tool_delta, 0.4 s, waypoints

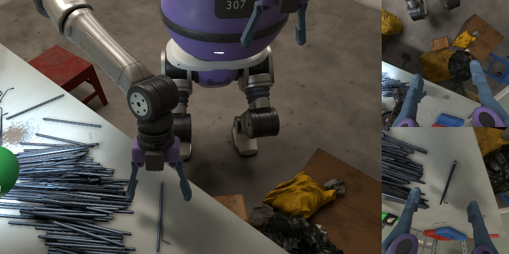R -67 611 341, 0 93 -37, 100 0 0, 100. L 168 416 587, 0 100 0, 100 0 9, 100. Camera 669, 0 76 65, 100 0 0

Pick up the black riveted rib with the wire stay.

R499500503500500500460 L500500500
